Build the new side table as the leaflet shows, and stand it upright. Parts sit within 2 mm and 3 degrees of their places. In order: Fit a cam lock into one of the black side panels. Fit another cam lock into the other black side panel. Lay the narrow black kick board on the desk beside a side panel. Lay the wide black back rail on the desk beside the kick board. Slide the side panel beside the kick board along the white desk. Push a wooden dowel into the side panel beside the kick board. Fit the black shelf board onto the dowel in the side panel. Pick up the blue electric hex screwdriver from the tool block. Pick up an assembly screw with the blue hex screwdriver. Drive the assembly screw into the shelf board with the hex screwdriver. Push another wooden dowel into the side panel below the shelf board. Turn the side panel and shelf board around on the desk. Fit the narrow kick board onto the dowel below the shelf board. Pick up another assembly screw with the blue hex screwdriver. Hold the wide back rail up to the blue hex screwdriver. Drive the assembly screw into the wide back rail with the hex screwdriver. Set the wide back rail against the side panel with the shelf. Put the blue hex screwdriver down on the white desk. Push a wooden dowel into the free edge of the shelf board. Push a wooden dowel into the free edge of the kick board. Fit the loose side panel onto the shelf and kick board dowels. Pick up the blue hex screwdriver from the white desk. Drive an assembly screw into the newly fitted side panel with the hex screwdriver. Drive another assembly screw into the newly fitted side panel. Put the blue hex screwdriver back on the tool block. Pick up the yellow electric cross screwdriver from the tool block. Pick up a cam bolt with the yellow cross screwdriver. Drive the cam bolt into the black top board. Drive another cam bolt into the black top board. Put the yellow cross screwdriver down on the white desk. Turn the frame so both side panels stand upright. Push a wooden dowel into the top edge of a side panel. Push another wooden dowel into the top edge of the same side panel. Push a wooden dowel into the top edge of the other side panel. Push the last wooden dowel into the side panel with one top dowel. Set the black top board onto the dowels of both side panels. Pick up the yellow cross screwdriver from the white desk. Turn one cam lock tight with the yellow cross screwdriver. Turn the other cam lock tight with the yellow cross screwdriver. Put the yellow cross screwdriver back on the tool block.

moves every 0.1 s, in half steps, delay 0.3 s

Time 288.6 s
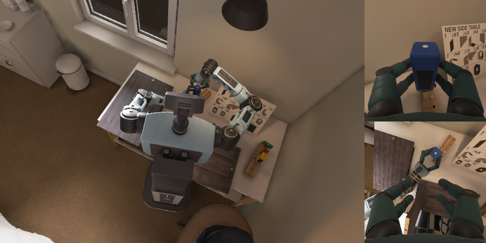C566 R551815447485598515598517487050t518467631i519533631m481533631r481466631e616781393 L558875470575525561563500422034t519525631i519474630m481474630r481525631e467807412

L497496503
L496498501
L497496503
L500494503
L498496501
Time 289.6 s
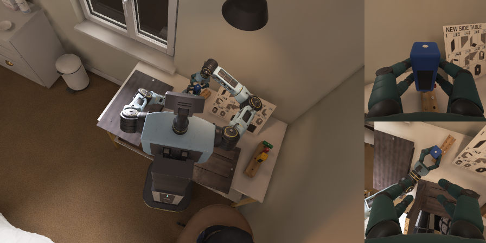C566 R551815448485598515598517487050t518467631i519533631m481533631r481466631e616781393 L558875471575526561563499422034t519525631i519474630m481474630r481525631e467807412

L499504498
hold
hold
Li499554453m499554456r499446455
Li499554453m499554456r499446455
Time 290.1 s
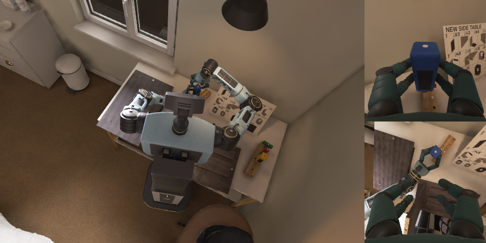C566 R551815447485598515598517487050t518467631i519533631m481533631r481466631e616781393 L558875471575526561563499422034t519525631i519474630m481474630r481525631e468807412

Li499554453m499554456r499446455
L497500497i499554453m499554456r499446455
L497492497i499554453m499554456r499446455
L497484497i499554453m499554456r499446455
L499476498i499554453m499554456r499446455
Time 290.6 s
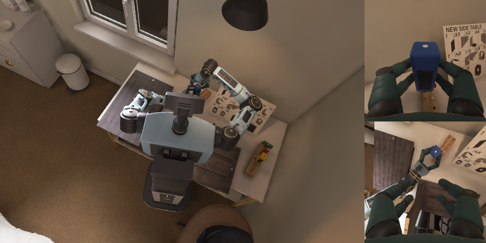C566 R551815447485598515598517487050t518467631i519533631m481533631r481466631e616781393 L558875471575526561563499422034t519525631i519474630m481474630r481525631e468807412

L500466497t500462481i499554453m499554456r499447455
L500460494i499554453m499554456r499447455
L500454494i499554453m499554456r499447455
L503448495i499554453m499554456r499447455
L502444496i499554453m499554456r499447455
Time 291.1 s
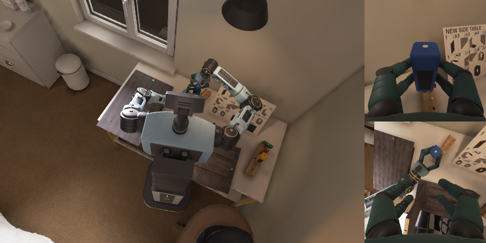C566 R551815448485598515598517487050t518467631i519533631m481533631r481466631e616781393 L558872471575526561563499422034t519525631i519474630m481474630r481525631e465806413

L503444495i499554453m499554456r499447455
L503452495i499554453m499554456r499447455
L503468495i499554453m499554456r499447455
Li499554453m499554456r499447455
Li499554453m499554456r499447455
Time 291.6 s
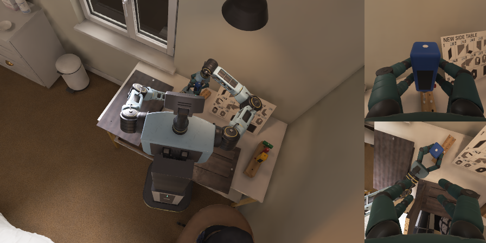C566 R551815448485598515598517487050t518467631i519533631m481533631r481466631e616781393 L558863471575526561563500422034t519525631i519474630m481474630r481525631e460801417

Li499554453m499554456r499447455
L499496498i499554453m499554456r499447455
Li499554453m499554456r499447455
Li499554453m499554456r499447455
Li499554453m499554456r499447455
Li499554453m499554456r499447455
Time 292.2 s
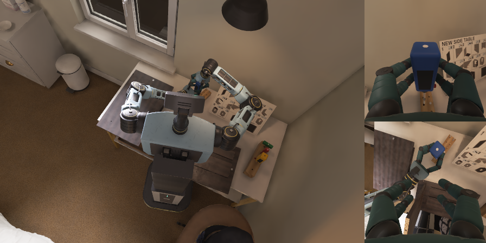C566 R551815448485598515598517487050t518467631i519533631m481533631r481466631e616781393 L559859471575526561563500422034t519525631i519474630m481474630r481525631e459799418

Li499554453m499554456r499447455
Li499554453m499554456r499447455
Li499554453m499554456r499447455
R499500496500500503500 Li499554453m499554456r499447455
R494508490496498508500 Li499554453m499554456r499447455
R485522479490494522500e517512483 Li499554453m499554456r499447455
R474536462483490543500e531516469 Li499554453m499554456r499447455
R462544448474490566500e550518450 Li499554453m499554456r499447455
R457540439472498588500e562524430 Li499554453m499554456r499447455
R462524448472516607500e569522414 Li499554453m499554456r499447455
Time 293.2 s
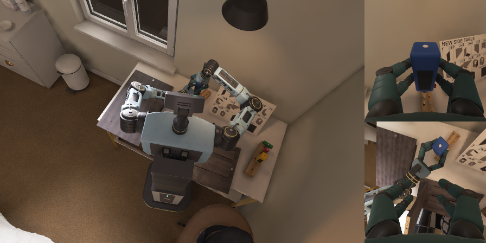C566 R550817446479597512597523488050t518467631i519533631m481533631r481466631e617782392 L559859471575526561563500422034t519525631i519474630m481474630r481525631e459799418

R485504473474542616500e573520394 Li499554453m499554456r499447455
R523492509480570613500e571510386 Li499554453m499554456r499447455
R575498546481598599500e566502377 Li499554453m499554456r499447455
R630520571483618577500e556490380 Li499554453m499554456r499447455
R675550575480626551500e545482389 Li499554453m499554456r499447455
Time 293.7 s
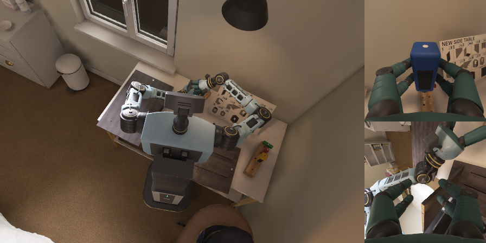C566 R542822437424565501562573473050t518467631i519533631m481533631r481467631e629786378 L559859471575526561563500422034t519525631i519474630m481474630r481525631e459799418

R701574559476622528500e536472402 Li499554453m499554456r499447455
R696584531474606509500 Li499554453m499554456r499447455
R665578510474584501500 Li499554453m499554456r499447455
R614558496481556495500 Li499554453m499554456r499447455
R560532494 Li499554453m499554456r499447455
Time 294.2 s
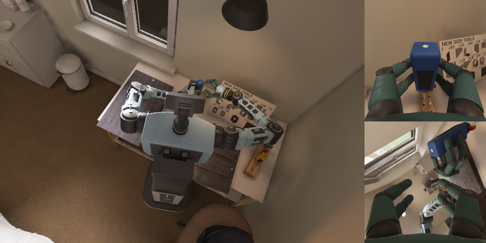C566 R570828451426533559489581443050t518467631i519533631m481533631r481467631e641784355 L559859471575526561563500422034t519525631i519474630m481474630r481525631e459799418

R525512495 Li499554453m499554456r499447455
R505502496499506498500 Li499554453m499554456r499447455
Li499554453m499554456r499447455
Li499554453m499554456r499447455
R497500497500500500500 Li499554453m499554456r499447455
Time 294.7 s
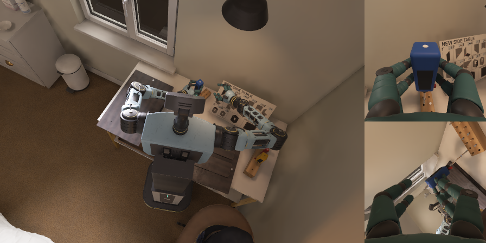C566 R590837452448541575472575440050t518467631i519533631m481533631r481467631e643781346 L559859471575526561563500422034t519525631i519474630m481474630r481525631e459799418

R497498497 Li499554453m499554456r499447455
R498496504501502502500 Li499554453m499554456r499447455
R500490513503508503500 Li499554453m499554456r499447455
R505484525502516506500 Li499554453m499554456r499447455
R508478535502522509500 Li499554453m499554456r499447455
R512478542499530511500e493518516 Li499554454m499554457r499447455
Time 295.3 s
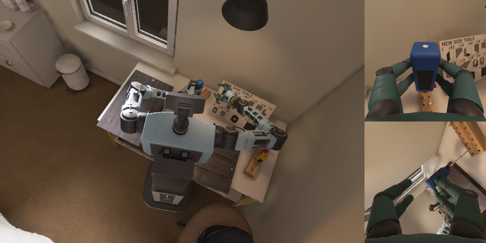C566 R590837452449541576471575440050t518467631i519533631m481533631r481467631e643781346 L559859471575526561563500422034t519525631i519474630m481474630r481525631e459799418

R514482545495534512500e491524518 Li499554454m499554457r499447455
R516496541486538514500e489532517 Li499554453m499554456r499447455
R511508532476536515500e486538517 Li499554453m499554456r499447455
R500520518464530520500e483542517 Li499554454m499554457r499447455
R482530500454520523500e482544515 Li499554454m499554457r499447455
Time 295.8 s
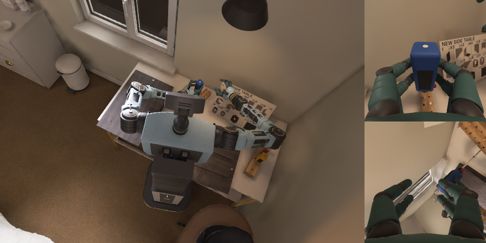C566 R592834459459537583458573446050t518467631i519533631m481533631r481467631e642783348 L559859471575526561563500422034t519525631i519474630m481474630r481525631e459799418

R456532482448508528500e479546515 Li499554454m499554457r499447455
R429524465446492535500e478548514 Li499554454m499554457r499447455
R406504453449476542500e475548513 Li499554454m499554457r499447455
R390478443457462552500e472550510 Li499554454m499554457r499447455
R383446439469452560500e471548509 Li499554454m499554457r499447455
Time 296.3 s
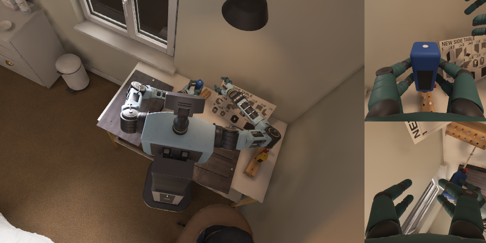C566 R592838463469553579438552441050t518467631i519533631m481533631r481467631e639791351 L559859471575526561563500422034t519525631i519474630m481474630r481525631e459799418

R388418438481446565500e471546506 Li499554454m499554457r499447455
R403396440496446566500e470544504 Li499554454m499554457r499447455
R423384445506450566500 Li499554454m499554457r499447455
R445384450513458562500 Li499554454m499554457r499447455
R464394457517466554500 Li499554454m499554457r499447455
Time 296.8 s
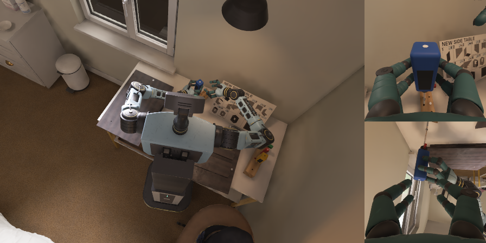C566 R574836453438558553443513419050t518467631i519533631m481533631r481467631e634800352 L559859471575526561563500422034t519525631i519474630m481474630r481525631e459799418

R479412465516474544500e483524501 Li499554454m499554457r499447455
R489438475513482531500 Li499554454m499554457r499447455
R494464484508490519500 Li499554454m499554457r499447455
R496484493 Li499554454m499554457r499447455
Li499554454m499554457r499447455
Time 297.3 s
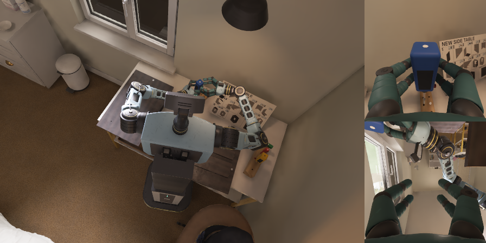C566 R560811442406520529470499405050t518467631i519533631m481533631r481467631e629807352 L559859471575526561563500422034t519525631i519474630m481474630r481525631e459799418

Li499554454m499554457r499447455
Li499554454m499554457r499447455
Li499554454m499554457r499447455
Li499554454m499554457r499447455
Li499554454m499554457r499447455
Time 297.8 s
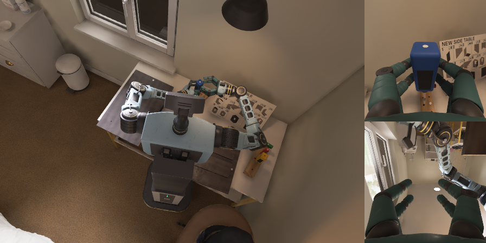C566 R559807440404511526474500403050t518467631i519533631m481533631r481467631e629808352 L559859471575526561563500422034t519525631i519474630m481474630r481525631e459799418

R496498498 Li499554454m499554457r499447455
R495498497 Li499554454m499554457r499447455
Li499554454m499554457r499447455
Li499554454m499554457r499447455
Li499554454m499554457r499447455
Li499554454m499554457r499447455
Li499554454m499554457r499447455
R494500500t500507500i500493500m500493500r500507500 Li499554454m499554457r499447455
R483500501t500512500i500488500m500488500r500512500 Li499554454m499554457r499447455
R473500505t500512500i500488500m500488500r500512500 Li499554454m499554457r499447455
R464500507t500505499i500492498m500492498r500508498 Li499554454m499554457r499447455
R463502505t500518493i500472488m500472488r500529488 Li499554454m499554457r499447455
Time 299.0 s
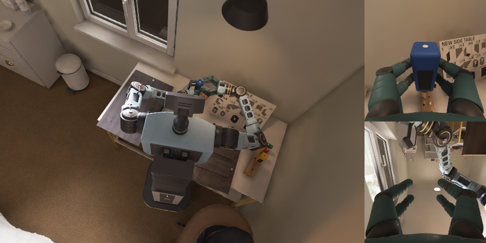C566 R559807440404511526474500403043t518471631i519530631m481530631r481470631e629809352 L559859471575526561563500422034t519525631i519474630m481474630r481525631e459799418

Rt500508498i500489497m500489497r500512497 Li499554454m498554457r499447455
Rt500518492i500474487m500474487r500526487 Li499554454m498554457r499447455
Rt500492504i500512506m500512506r500488506 Li499554454m498554457r499447455
R497498497 Li499554454m498554457r499447455
Ri500515506r500487505 Li499554453m498554457r499447454
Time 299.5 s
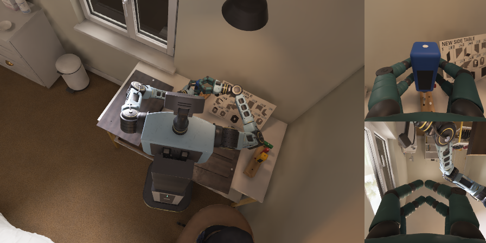C566 R553807442404511525474500403001t518489627i519506625m481507626r481493626e626810354 L559859471575526561563500422034t519525631i519474630m481474630r481525631e459799418

Li499554453m498554457r499447454
L501488507500504500500i499554453m498554457r499447454
Rr500499500 L505472525500508500500i499554453m498554457r499447454
L504444536500514500500i499554453m498554457r499447454
L497416539500520500500i499554453m498554457r499447454
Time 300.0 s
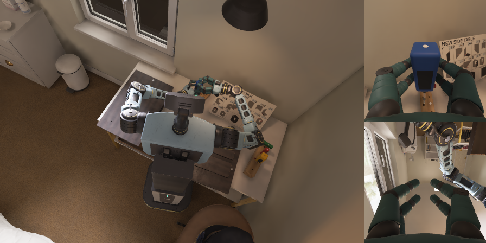C566 R553807442404511526474500403020t518482631i519518631m481518631r481482631e626810355 L559859471575526561563500422034t519525631i519474630m481474630r481525631e459799418

L483390527500524500500i499554453m498554457r499447454
L469376510500528500500i499554453m498554457r499447454e431428521
L458370488500528500500i499554453m498554457r499447454
L453368475500526500500i499554453m498554457r499447454
L449370461502526499500i499554453m498554457r499447454
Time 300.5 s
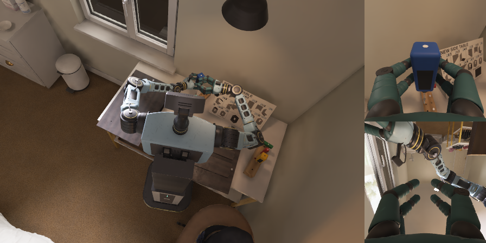C566 R553807442404511526474500403021t518481631i519519631m481519631r481481631e626810355 L559846477582527551553500415034t519525631i519474630m481474630r481525631e455792421

L451372455500526497500i499554453m498554457r499447454
L452374449502526499500i499554453m498554457r499447454
L448376447502524499500i499554453m498554457r499447454
L450376443502524499500i499554453m498554457r499447454
L451376439502526499500i499554453m498554457r499447454
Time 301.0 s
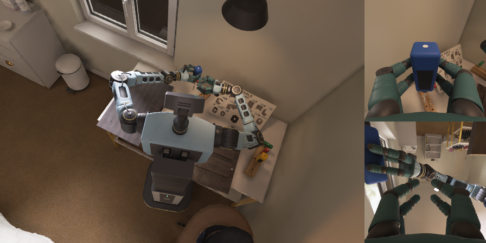C566 R553807442404511526474500403021t518481631i519519631m481519631r481481631e626810354 L551823472589527537538499408034t519525631i519474630m481474630r481525631e437780421

L456376438502526499500i499554453m498554457r498447454
L459376438502528499500i499554453m498554457r498447454
L463376440500530497500i499554453m498554457r498447454
L464376441499532498500i499554453m498554457r498447454
L471374443499534498500i499554453m498554457r498447454
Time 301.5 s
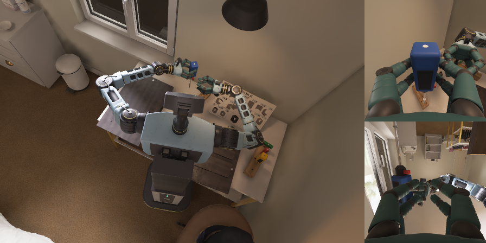C566 R552807442404511526474500403021t518481631i519519631m481519631r481481631e626810355 L540796461594527520521500402034t519525631i519474630m481474630r481525631e422780413

L481372446499538498500i499554453m498554457r498447454e507468512
L496376454500540497500i499554453m498554457r498447454
L510384465500542497500i499554453m498554457r498447454
L522404476500538497500i499554453m498554457r498447454
L527426488499532498500i499554453m498554457r498447454
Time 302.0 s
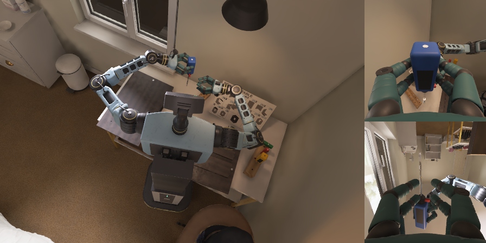C566 R552807442404511526474500403021t518481631i519519631m481519631r481481631e626810355 L534771449596527498499499400034t519525631i519474630m481474630r481525631e417775411

L523454494500522500500i499554453m498554457r498447454
L515476496i499554453m498554457r498447454
L505488496502504499500i499554453m498554457r498447454
Li499554453m498554457r498447454
Li499554453m498554457r498447454
